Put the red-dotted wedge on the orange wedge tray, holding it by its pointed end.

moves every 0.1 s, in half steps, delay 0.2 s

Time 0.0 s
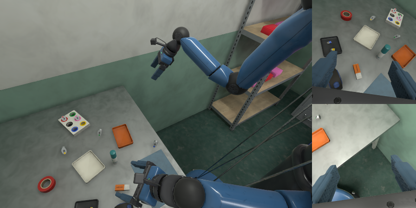C545 R503631436450587501495497600094e592609391 L484644304427559536536489593094e605604273

hold
B503499496
B509495487
B517490475
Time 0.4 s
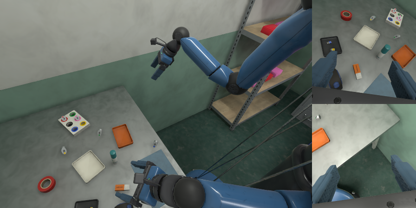C545 R503631437450587501496497600094e592609391 L484644304427559536536489592094e605604273

B524485464
B530482456
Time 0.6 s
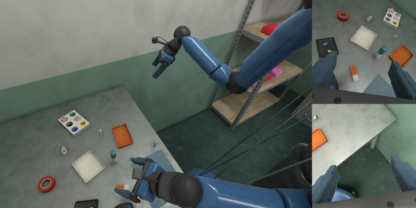C545 R505631441450587503498496600094e592609393 L482644309428559538539488591094e603604274

R497506509 B532481452
B531481452
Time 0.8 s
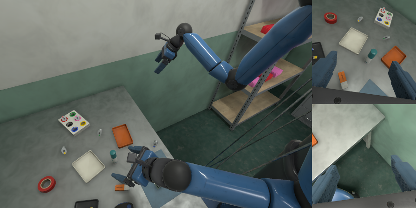C545 R509631453451587506504496600094e593609398 L478644322431559542544488589094e598604280

B528483457
B523486465
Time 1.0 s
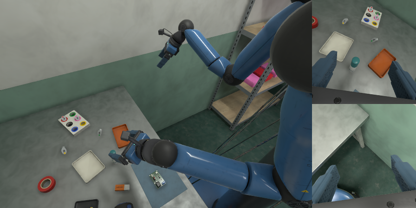C545 R514632468451587509512497599094e594609406 L473644340434559547551489585094e590604287

B515491476
B507496488
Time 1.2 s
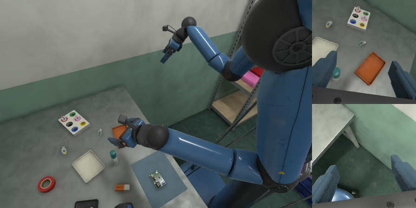C545 R519632480452587512518497598094e596609413 L470644355437559551556489582094e584604295

hold
hold
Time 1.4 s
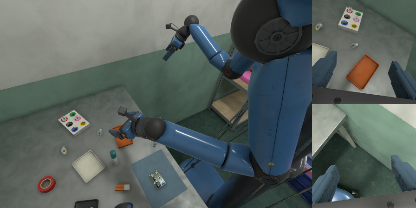C545 R523632485452587513521497598094e597609417 L470644361439559553559489580094e580604299

hold
hold
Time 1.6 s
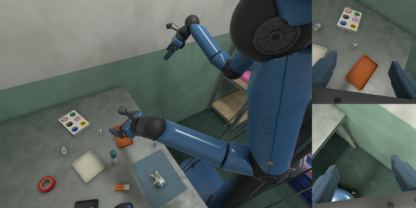C545 R523632485452587513521497598094e597609418 L470644361439559553559489580094e580604300

hold
L481496512499500502460
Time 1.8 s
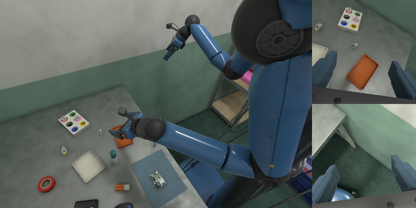C545 R523631484452587514521496598094e597609417 L470644360439559553559489580094e580604300

L460492517499500502460
L443490521499502502460
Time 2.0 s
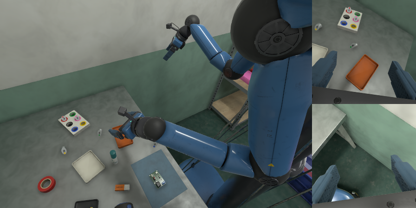C545 R523632484452587513521497598094e597609417 L469644361439559553559489580094e580604300

L433490524499502502460
L423488529499500504470
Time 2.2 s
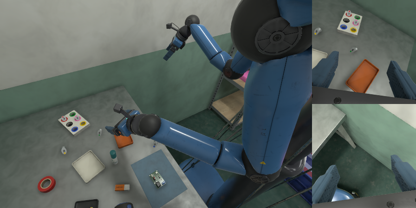C545 R523632485452587513521497598094e597609417 L464643364438558553559490580082e576606301

L417486533499500504500
L414486536499502504500
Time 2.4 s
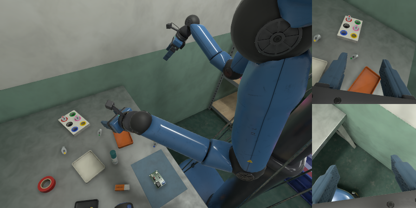C545 R523631484452587513521497598094e597609417 L456642366438558553560490580053e569608304

L411484537499502504500
L411484537499502504500
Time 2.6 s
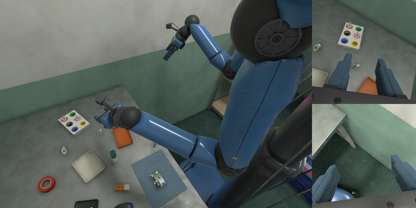C545 R523631484452587513521496598094e597609417 L447640370437557553560492580044e560611308

L410484537499502504500
L410484535499500504500
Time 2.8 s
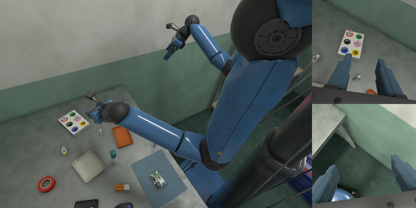C545 R523632484452587513521497598094e597609417 L437639375437557553561493579044e550612312

L410484535498500506500
L412486536498502506500
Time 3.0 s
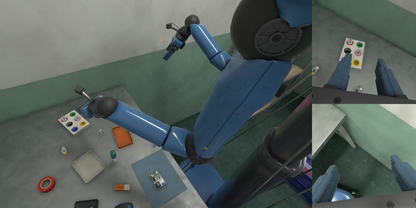C545 R523631484452587513521497598094e597609417 L426637379437556554561494579044e540612316

L412486536499502504500
L415484534499500504500
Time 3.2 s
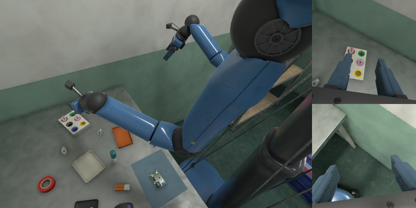C545 R523631484452587513521497598094e597609417 L416636383436555553562496579044e530611320

L418484531499500504500
L428488529499502504500
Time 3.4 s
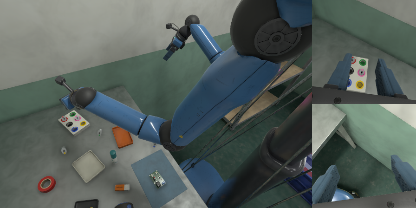C545 R523632484452587513521497598094e597609417 L407634387435554554562497578044e521608324

L438490524
L451492518499500502500
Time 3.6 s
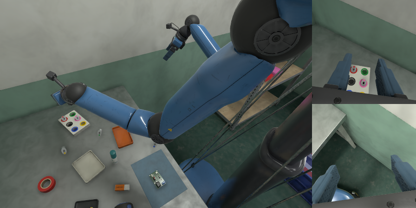C545 R523632484452587513521497598094e597609417 L398632391435554553563498578044e512605328

L463492514499500502500
L480494508499500502500
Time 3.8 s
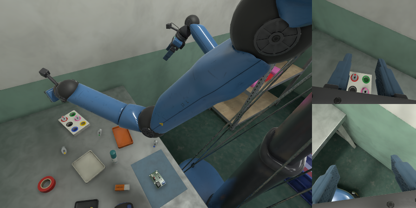C545 R523632484452587513521497598094e597609417 L391632394435553554563499578044e505601331

hold
hold
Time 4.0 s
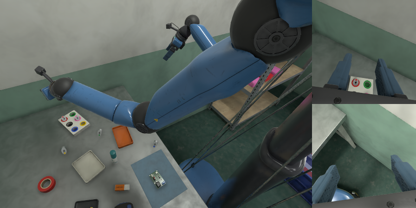C545 R523632484452587513521497598094e597609417 L387631395434553554563500577044e500598332

hold
hold
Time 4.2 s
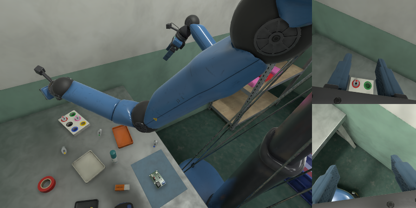C545 R523632484452587513521497598094e597609417 L387631395434553554563500578044e500598333

R500502500 L500502500
R500510500e500510500 L500512500e500510500
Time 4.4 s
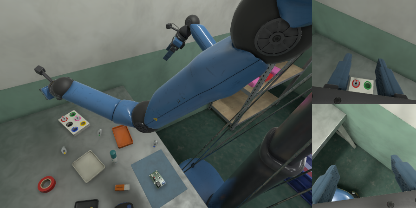C545 R523631484452587513521497598094e597609417 L387631395434553554563500578044e500598333

R500522500e500524500 L500522500e500524500
R500534500e500536500 L500532500e500536500
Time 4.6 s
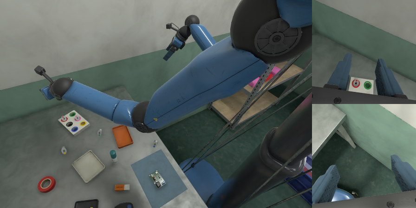C545 R523632484452587513521497598094e597609417 L387631395434553554563500578044e500598333

R500542500e500540500 L500542500e500540500
R500550500e503542497 L500550500e500540500
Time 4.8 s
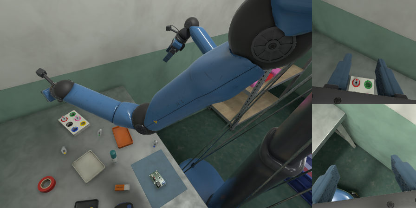C545 R523635484452587513521497598094e597611417 L387635395434553554563500578044e500600333

R500548500e503540497 L500548500e500540500
R501542498e501540498 L500542500e500540500
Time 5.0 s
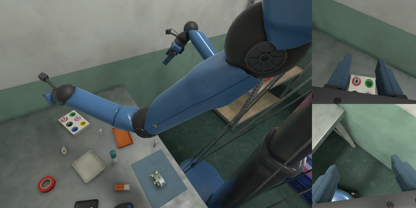C545 R523641484452587513521497598094e597615417 L387640395434553554563500578044e500605333

R501538498e500540500 L500540500e500540500
R500536500e499540502 L502536501e500540500
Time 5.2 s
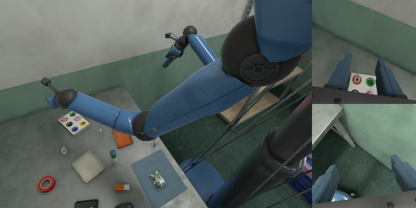C545 R523646484452587513521497598094e597620417 L387645395434553554563500578044e500609333

R500538500e499540502 L502536501e500540500
R502540501e500540500 L501540498e500540500
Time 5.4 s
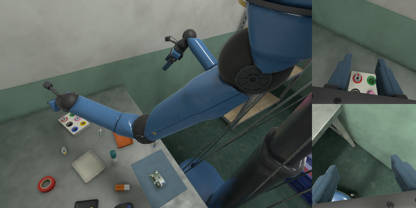C545 R523650484452587513521497598094e598625417 L387650395434553554563500578044e500614333

R502538501e500540500 L501538498e500540500
R500538500e500540500 L500538500e500540500
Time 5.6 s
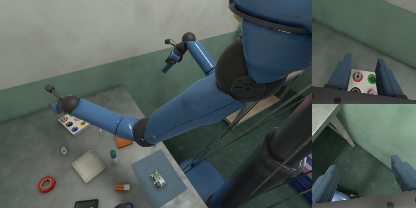C545 R523655484452587513521497598094e597629417 L387654395434553554563500578044e500618333

R500538500e500540500 L500538500e500540500
R500538500e500540500 L500538500e500540500
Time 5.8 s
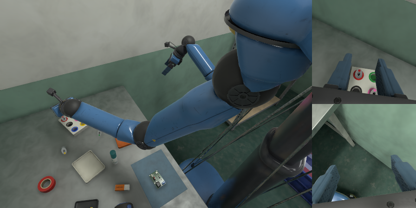C545 R523659484452587513521497598094e597633417 L387658395434553554563500578044e500623333

R500538500e500540500 L500538500e500540500
R501540498e500540500 L500540500e500540500
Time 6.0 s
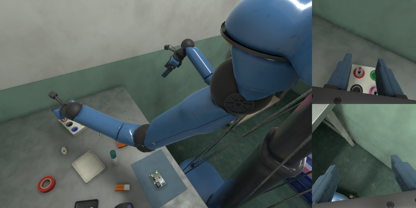C545 R523664484452587513521497598094e597638417 L387663395434553554563500578044e500627333

R501540498e500540500 L500540500e500540500
R500538500e500540500 L500538500e500540500
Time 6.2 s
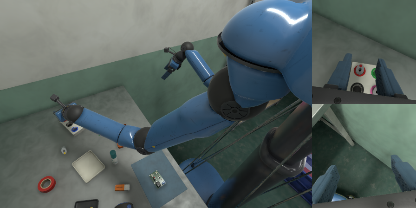C545 R523668484452587513521497598094e597642417 L387667395434553554563500578044e500632333

R500532500e499540502 L500532500e500540500
R500522500e497534503 L500522500e500536500
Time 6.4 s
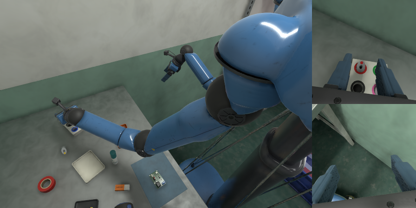C545 R523672484452587513521497598094e598647417 L387672395434553554563500578044e500636333

Re497518503 L501510498e500520500
hold
